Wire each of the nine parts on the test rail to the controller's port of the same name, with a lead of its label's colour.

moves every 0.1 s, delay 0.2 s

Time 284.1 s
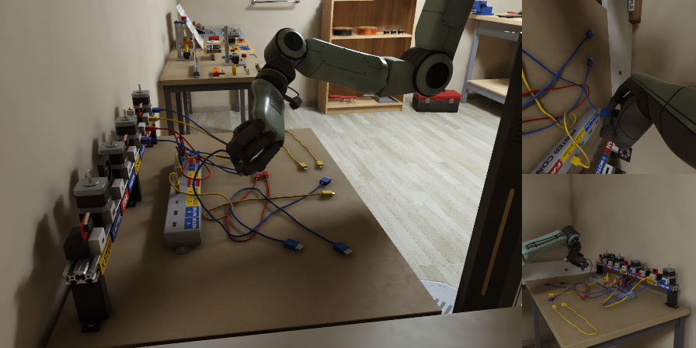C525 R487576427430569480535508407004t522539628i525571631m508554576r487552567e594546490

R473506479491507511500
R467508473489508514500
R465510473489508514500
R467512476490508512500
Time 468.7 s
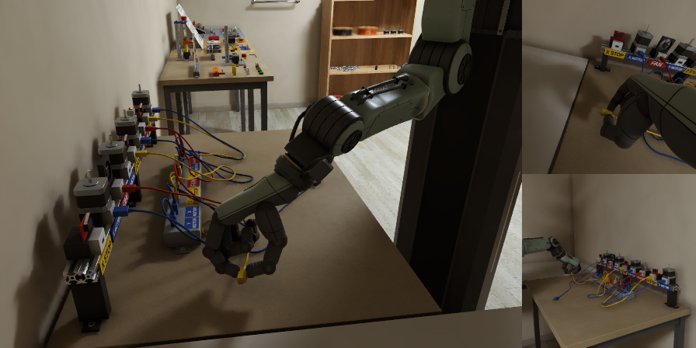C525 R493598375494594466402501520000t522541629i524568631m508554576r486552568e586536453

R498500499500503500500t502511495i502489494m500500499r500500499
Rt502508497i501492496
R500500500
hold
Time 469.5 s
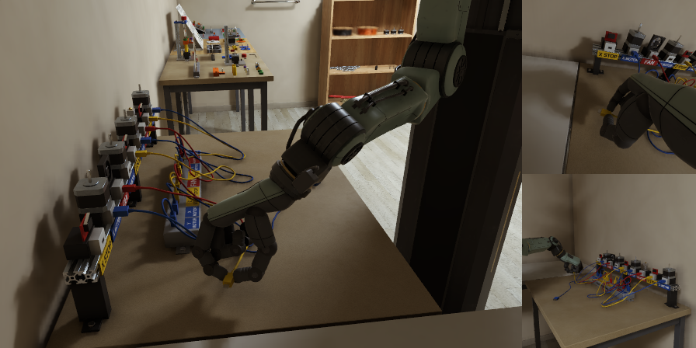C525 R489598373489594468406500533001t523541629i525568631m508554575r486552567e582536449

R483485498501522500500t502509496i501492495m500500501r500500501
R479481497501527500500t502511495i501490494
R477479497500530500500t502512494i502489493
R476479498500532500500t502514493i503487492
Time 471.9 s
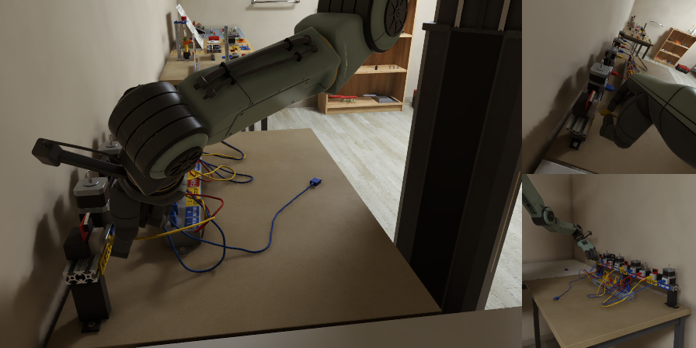C525 R453580371468595500495498600001t523541629i524568631m508554575r486552567e536507401

R498500500
R498501500
Ri501491495
R498501501t502511495i502489494
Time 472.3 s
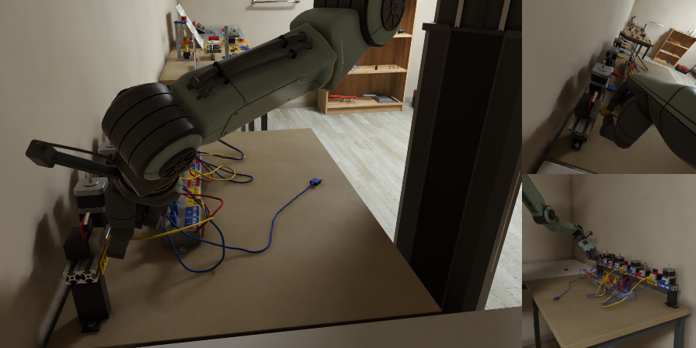C525 R452580371468595501495498600001t523541629i525568631m508554576r486552568e534505400

R497501500t502513494i502488493
R496500500t503514493i503486492
Rt503516492i502485491
R495500499i500484490
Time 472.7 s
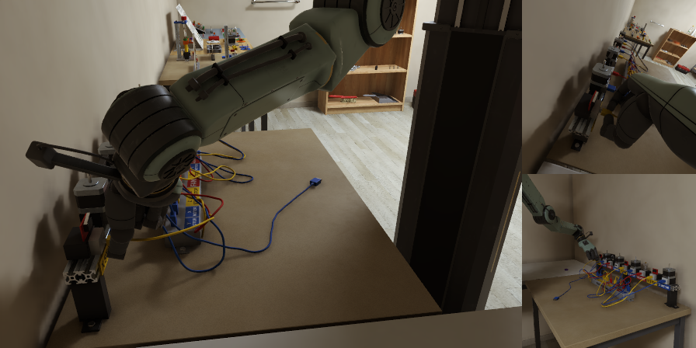C525 R452580371468595501495498600000t522542628i525568631m508554576r486552568e534505400

Ri495484490
R497499497t506515492
hold
hold
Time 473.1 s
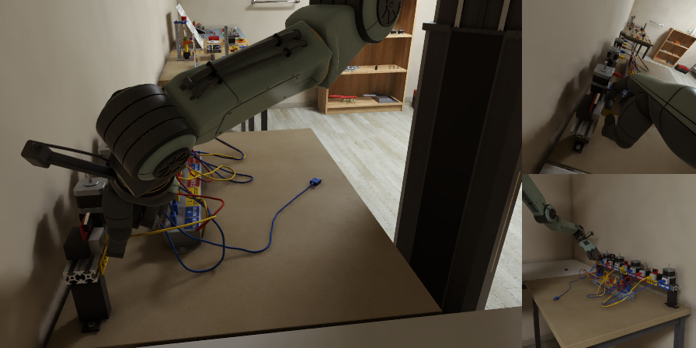C525 R451580372468595500495498600000t520543628i529568631m508554576r486552568e533504399

hold
Ri503484491
hold
hold
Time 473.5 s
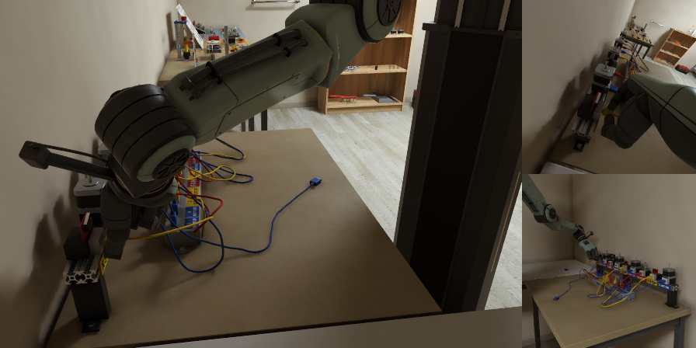C525 R451580371468595500495498600000t521542628i524568631m508554576r486552568e533504399

hold
R497500499t506521489i502479486
R496500498t506522488i502478485
R495500498
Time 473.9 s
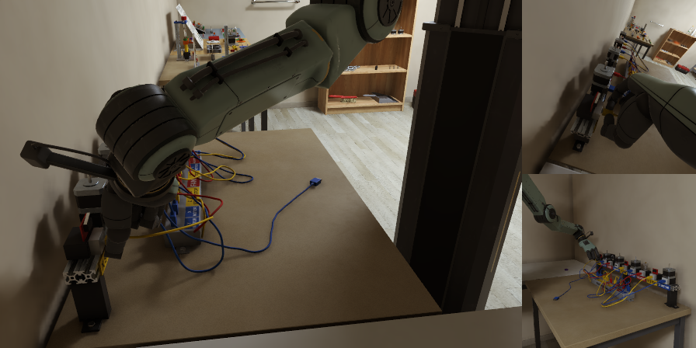C525 R451580371468595501495498600000t522542628i528568631m508554576r486552568e533504399

R496500499i505479486
R496499499
hold
hold
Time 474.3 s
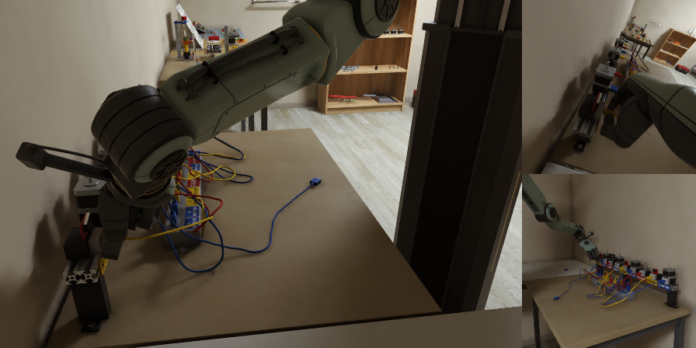C525 R450580371468595501495498600000t522543628i524568631m508554576r486552568e532502398

R496499499
R495499499
R494499498
R494499498
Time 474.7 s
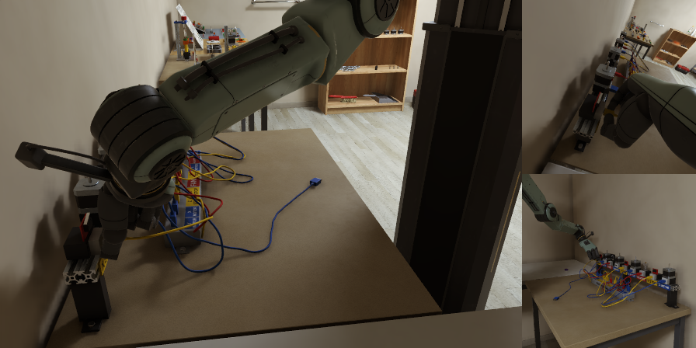C525 R450580371468595501495498600000t522543628i524568631m508554576r486552568e532502398

R494498498
R493498498
hold
hold
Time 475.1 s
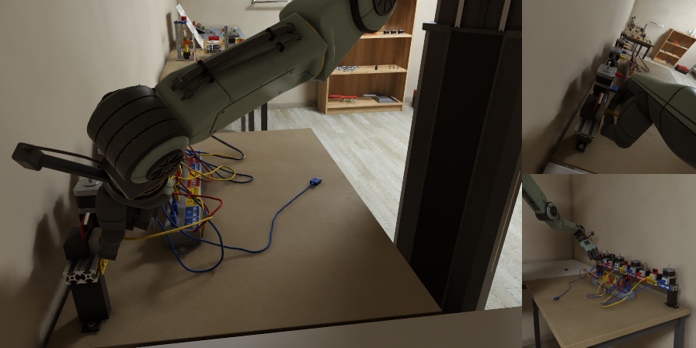C525 R449580371468595501495497600000t522543628i524568631m508554576r486552568e531501397

R497499499t505517492i504483490
R500499500t501506498i501494497
R501500500t500499500i500500501
Ri500501500
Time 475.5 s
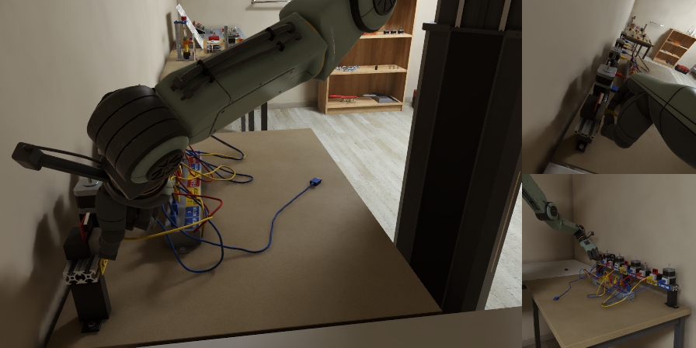C525 R449580371468595501495498600000t522543628i524568631m508554576r486552568e531501398

R501500500
R502500500500500499500t500499499i500501499
R503498501t500497499i500502499
R504494501t500495499i499504499
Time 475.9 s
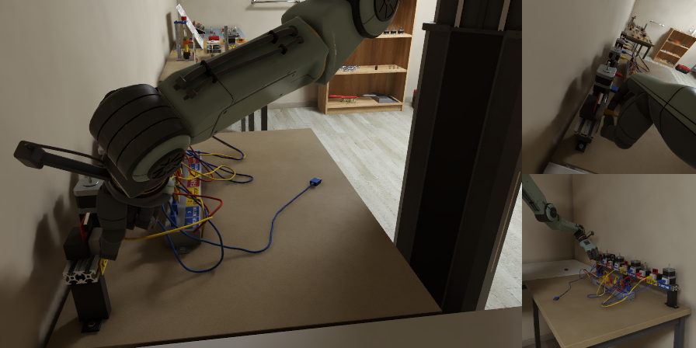C525 R450580371467595500495498600002t522541628i524570632m508554576r486552568e532502398

R506486500t500497500
R508479500t500499501m500499506r500498505
R509471500t500501501i500501500m500500507r500499506
R508468500m500500507r500499506
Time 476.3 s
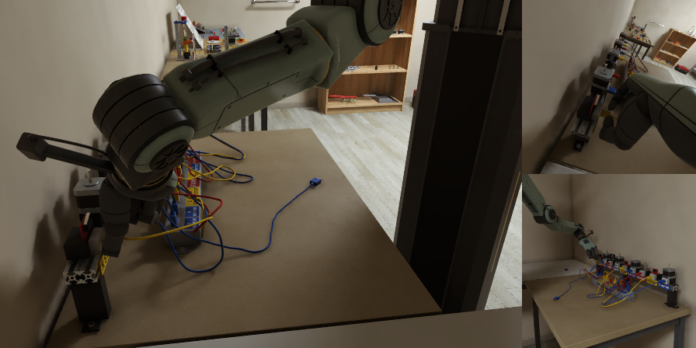C525 R451577371468595500495498600008t522537627i524574631m508554576r486552568e534506400

R505474500m500500507r500499506
R503485500m500500503r500498505
R502493500m500500503r500499504
R500497500m500500502
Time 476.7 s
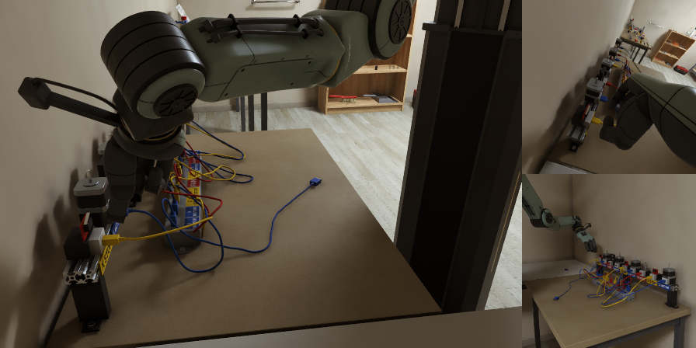C525 R455565371468595500495498600007t522538628i524575631m508553585r486550575e538510403

hold
R500499500m500500502
Rm500499502
hold
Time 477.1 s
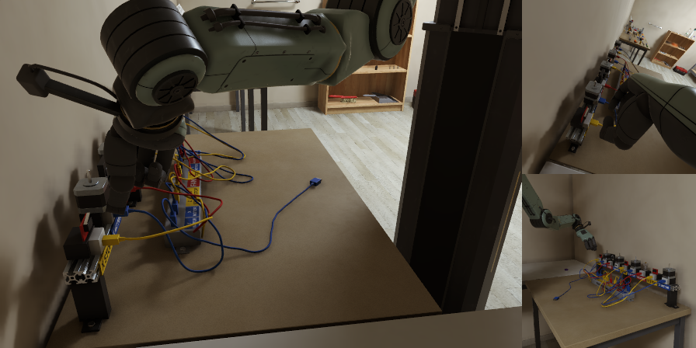C525 R455562371468595500495498600007t522538628i524575631m508553589r486549579e538510403

hold
R500495500e500495500
R500487500e500487500
R500480500e500481500
R500475500e500480500
R500476500e500481500
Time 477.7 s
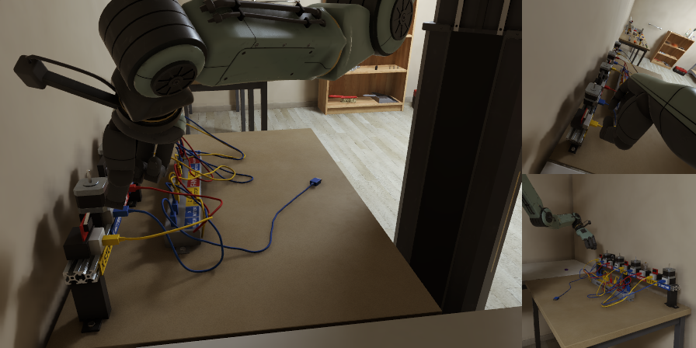C525 R455560371468595500495498600007t522538628i524575631m508552590r486549579e538508403

R500481500e500481500
R500483500e500481500
R500486500e500481500
R500492500e500486500
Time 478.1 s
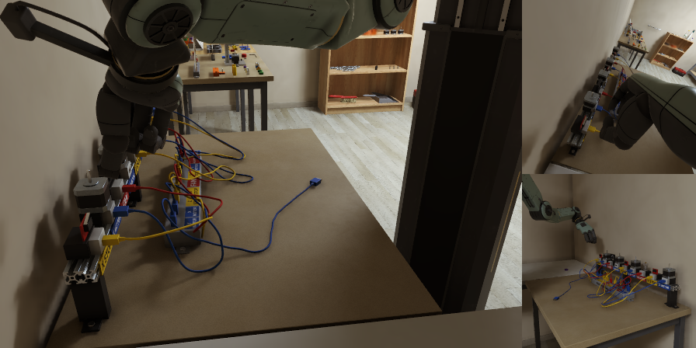C525 R455550371468595500495498600007t522538628i524575631m508552590r486549579e538499403

hold
R500500500
hold
hold
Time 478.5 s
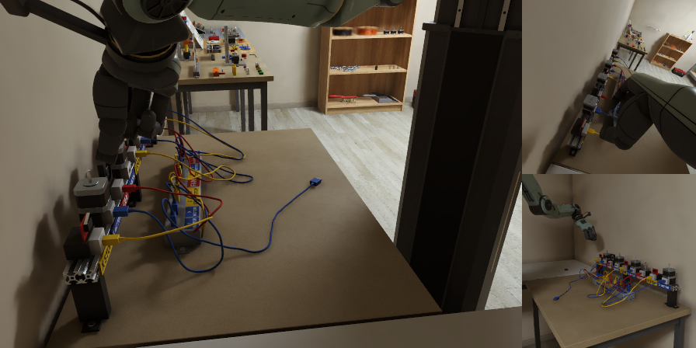C525 R455546371468595500495498600007t522538628i524575631m508552590r486549579e538493403

hold
B493500500
B479500500
B466500498
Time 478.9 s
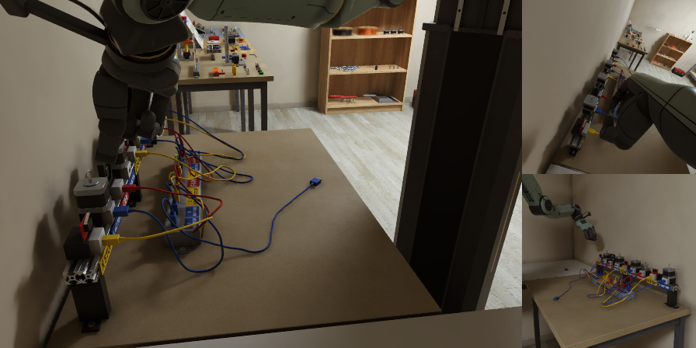C525 R455546371468595500495498600007t522538628i524575631m508552590r486549579e538493403

B458500495
B455501494
B460501495
B471501497
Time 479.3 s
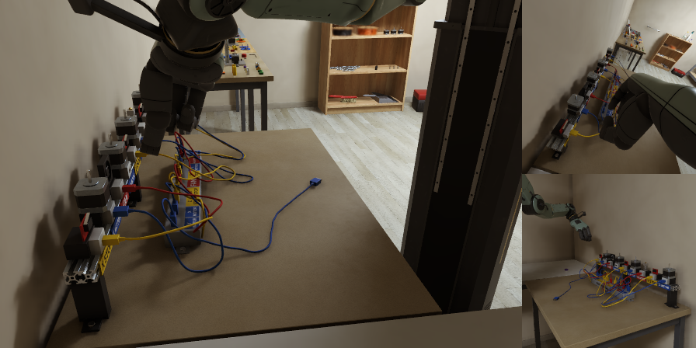C525 R468546380468595500494498600007t522538628i524575631m508552590r486549579e549493410

B485501499
hold
hold
hold
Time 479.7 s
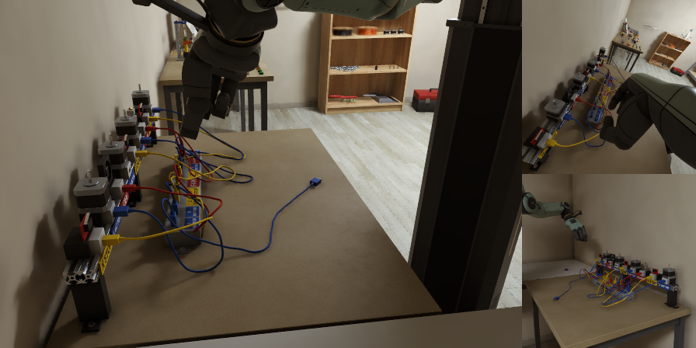C525 R476545389468595500495498600007t522538628i524575631m508552590r486549579e559493420

hold
hold
hold
hold
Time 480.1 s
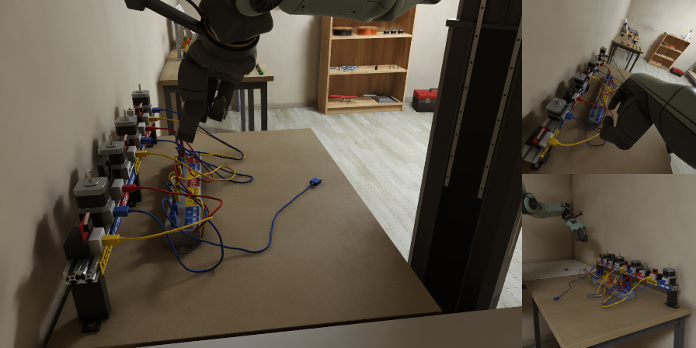C525 R475546388468595500495498600007t522538628i524575631m508552590r486549579e558493419

hold
hold
R502502503500496498500t501499500i500501500 B500500500
R503504505500492496500t501497501i500503500
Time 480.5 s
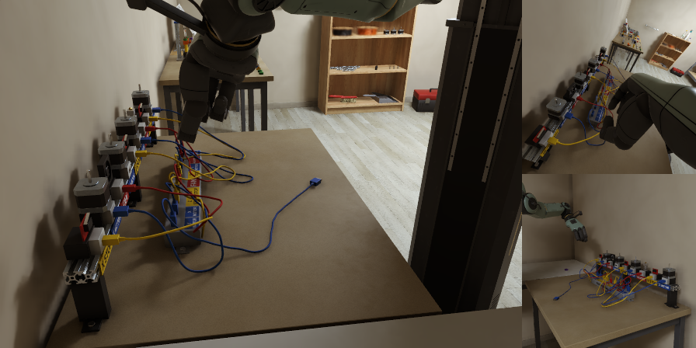C525 R475546387468595500495498600007t522538628i524575631m508552590r486549579e558493419

R505508508500487494500
R506510511499482493500t500498500
R509513516499477491500
R511513518500472490500
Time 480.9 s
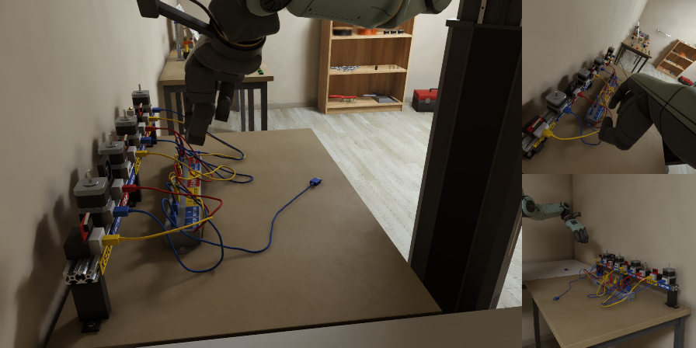C525 R477548390476597496479499598011t523535629i524578631m508552590r486549579e561497423

R512513519500470490500
R512513519500470491500
R511513518500470492500
R511513518499470493500
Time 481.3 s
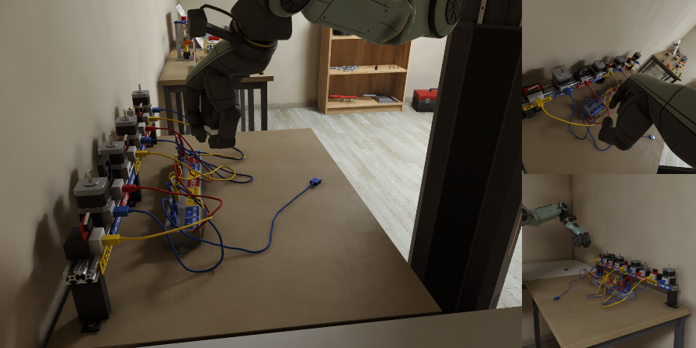C525 R483554397494599489441505581011t522535629i524578631m508552590r486549579e570508437

R512513517498470493500
R512514517498470494500
R512514517498469495500
R512513516497469495500
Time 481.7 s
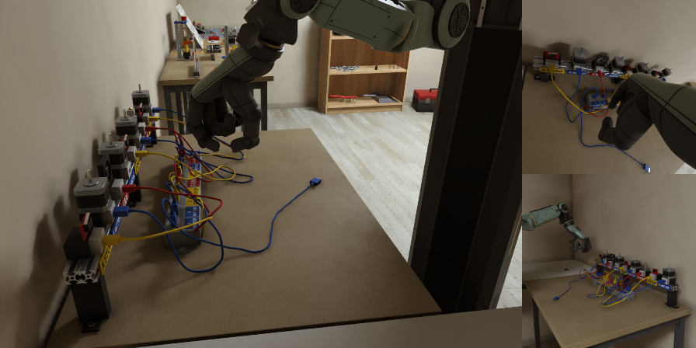C525 R488560405511599488412515546011t522535629i524578631m508552590r486549579e579514450

R512513516497469495500
R513514517497469496500
R513514518497470496500
R513513517497471496500
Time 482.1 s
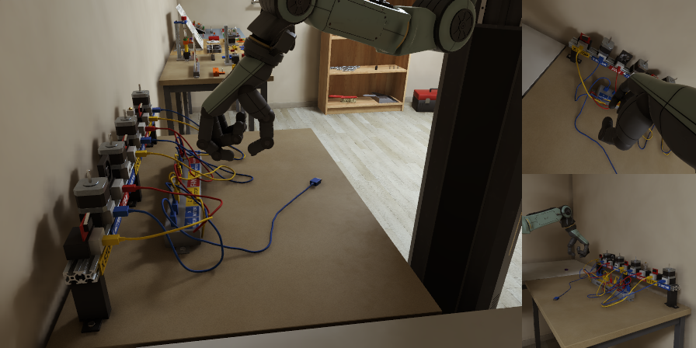C525 R494566413523597493403523499011t522535629i524578631m508552590r486549579e586517459

R513514517497470496500
R513514517497469496500
R513514517497469496500
R513513517497470496500
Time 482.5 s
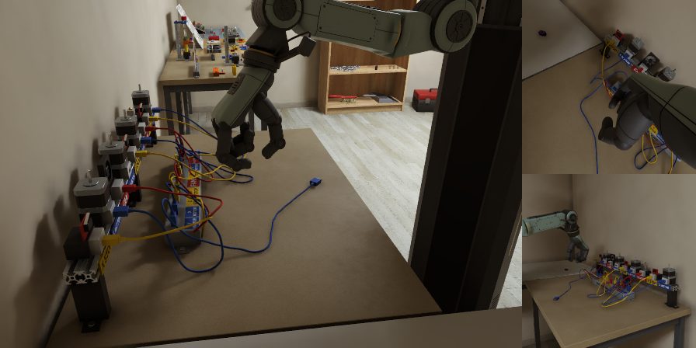C525 R500572421530595500415527455011t522535629i524578631m508552590r486549579e589518463

R514513517497470496500
R514514517496469495500
R514513516496469495500
R513512516496469496500
